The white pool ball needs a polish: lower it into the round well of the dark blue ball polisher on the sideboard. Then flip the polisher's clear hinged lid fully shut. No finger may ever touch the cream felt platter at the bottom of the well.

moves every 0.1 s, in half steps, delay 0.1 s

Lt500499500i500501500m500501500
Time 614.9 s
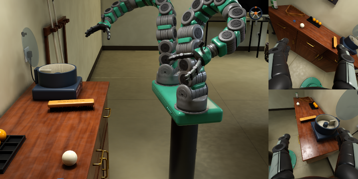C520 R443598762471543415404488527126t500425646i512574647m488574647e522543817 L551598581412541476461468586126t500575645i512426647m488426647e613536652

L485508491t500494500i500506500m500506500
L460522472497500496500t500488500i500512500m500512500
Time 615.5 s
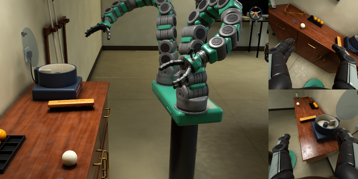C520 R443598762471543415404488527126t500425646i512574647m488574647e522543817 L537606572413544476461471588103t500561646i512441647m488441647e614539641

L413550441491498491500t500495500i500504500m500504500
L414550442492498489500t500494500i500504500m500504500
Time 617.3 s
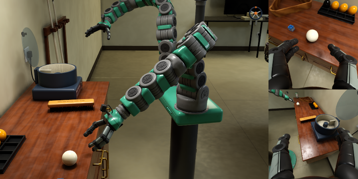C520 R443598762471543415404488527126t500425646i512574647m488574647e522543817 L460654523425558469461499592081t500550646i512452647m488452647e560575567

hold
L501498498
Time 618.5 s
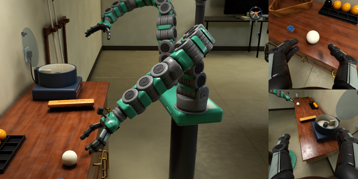C520 R443598762471543415404488527126t500425646i512574647m488574647e522543817 L458655521425557468460500592081t500550646i512452647m488452647e557579566

L453540482t500496500i500502500m500502500
L453540482i500501500m500501500
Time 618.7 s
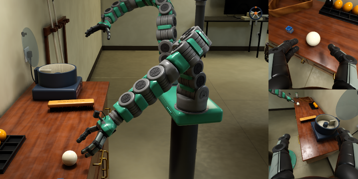C520 R443598762471543415404488527126t500425646i512574647m488574647e522543817 L454658519425558468461500592081t500550646i512452647m488452647e552581565

L458534482t500492500i500505500m500505500
L464528487t500497500
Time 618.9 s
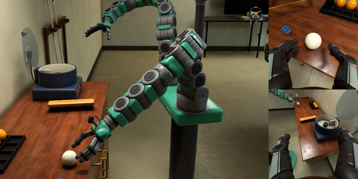C520 R443598762471543415404488527126t500425646i512574647m488574647e522543817 L449662517425558468461500592078t500547646i512452647m488452647e547585563

L474522490t500498500i500505500m500505500
L486512496t500498500i500504500m500504500
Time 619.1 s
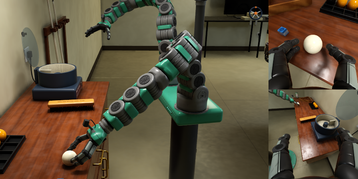C520 R443598762471543415404488527126t500425646i512574647m488574647e522543817 L445665516425558468461500592072t500544646i512455647m488455647e542588563

Lt500495500i500504500m500504500
Lt500499500i500502500m500502500
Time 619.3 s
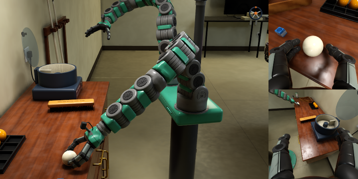C520 R443598762471543415404488527126t500425646i512574647m488574647e522543817 L443667515425558468461500592069t500544646i512457647m488457647e540589563

Lt500496500i500503500m500503500
Lt500491499i500508499m500508499
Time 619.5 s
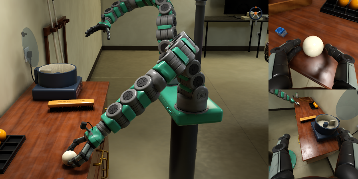C520 R443598762471543415404488527126t500425646i512574647m488574647e522543817 L443667515425558468460500592065t500541646i512459647m488459647e540589563

Lt500495500i500505500m500505500
Lt500495500i500505500m500505500
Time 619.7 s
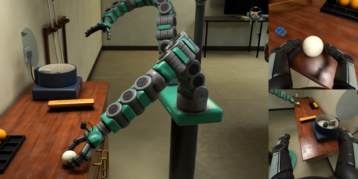C520 R443598762471543415404488527126t500425646i512574647m488574647e522543817 L443667515425557468460500592060t500539646i512461647m488461647e540589563

Lt500495500i500505500m500505500
Lt500500501
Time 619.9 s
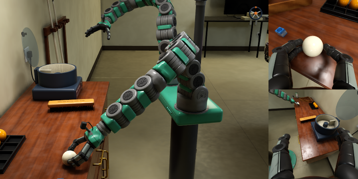C520 R443598762471543415404488527126t500425646i512574647m488574647e522543817 L443667515425557468460500592054t500536645i512464647m488464647e540589563

Lt500497500i500502500m500502500
Lt500490498i500506499m500506499
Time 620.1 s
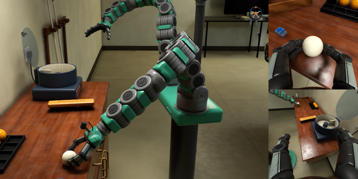C520 R443598762471543415404488527126t500425646i512574647m488574647e522543817 L443667515425557468460500592053t500535646i512466647m488465647e540589563

Lt500483495i500510498m500510498
Lt500482495i500512497m500512497
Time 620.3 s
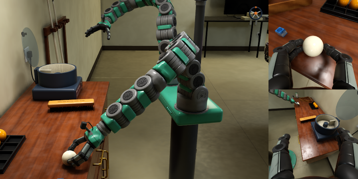C520 R443598762471543415404488527126t500425646i512574647m488574647e522543817 L443667515425557468460500592052t500535646i512466647m488466647e540589563

Lt500482495i500514497m500514497
Lt500483496
